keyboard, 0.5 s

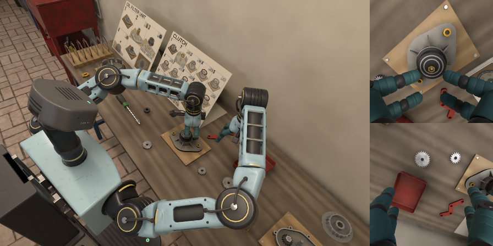R 220 670 477, 0 100 0, -88 0 48, 112, tips 19 -66 131, 19 66 131, -19 66 131, -19 -66 131. L 64 767 599, 0 100 1, 3 -1 100, 28, tips 19 22 109, 19 -22 109, -19 -20 109, -19 21 109. Base. Camera 850, 4 76 65, 100 -5 0

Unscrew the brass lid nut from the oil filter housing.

L> r2 z2 index 0 -1 1 middle 0 -2 2 ring 0 1 2
